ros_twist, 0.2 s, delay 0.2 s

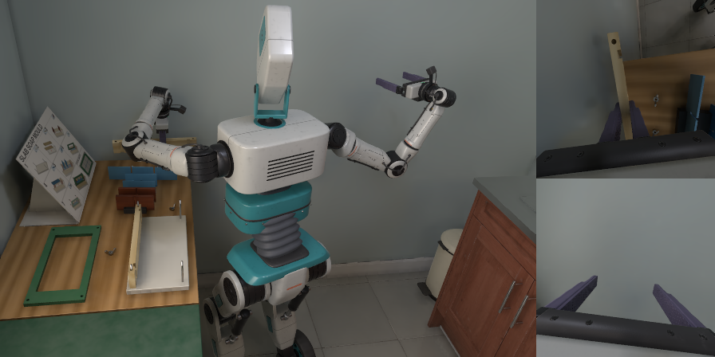R 175 -628 451, 100 -3 -7, -3 -100 7, 128. L 645 154 95, 27 -9 -96, -91 30 -28, 18. Base. Camera -1021 718 1004, 71 -47 -52, -52 -85 7

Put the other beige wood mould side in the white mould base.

right_twist: {linear: {x: 0.000, y: 0.000, z: 0.000}, angular: {x: 0.00, y: 0.00, z: 0.00}}
right_gripper: {position: 0.128}
left_twist: {linear: {x: -0.134, y: -0.032, z: 0.131}, angular: {x: 0.00, y: 0.00, z: 0.00}}
left_gripper: {position: 0.000}
cmd_vel: {linear: {x: 0.000, y: 0.000}, angular: {z: 0.00}}
